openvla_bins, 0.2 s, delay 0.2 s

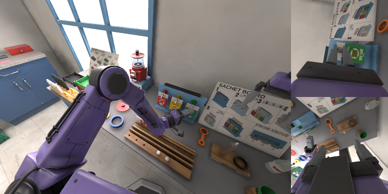R 407 46 332, 0 73 69, 71 48 -51, 94. L 254 85 552, 92 -31 24, 4 68 73, 18. Base. Camera 608, 0 -72 -69

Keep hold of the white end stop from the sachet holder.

128 128 128 128 128 128 255 129 126 129 128 128 128 0 128 128 128
